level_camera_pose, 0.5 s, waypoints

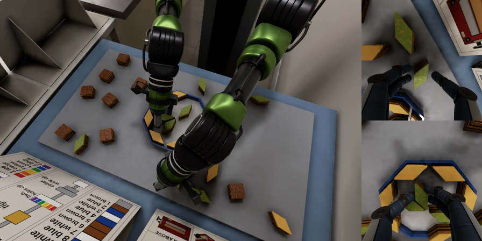R -53 538 278, 0 100 0, 27 0 96, 19, tips 0 -21 145, 12 13 146, -12 18 146. L -11 546 89, 0 100 0, -87 0 -49, 39, tips 0 28 145, 12 -28 146, -12 -28 146. Base. Camera 587, 0 90 44, 100 0 0
R487634319500600500527500596019t500500500i500500500m500500500 L497637272500600500413500451039t500500500i500500500m500500500 B500500500

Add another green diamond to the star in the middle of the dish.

R487635319500600500527500596021t500498500i500502500m500502500 L497637272500600500413500451030t500495500i500504500m500505500
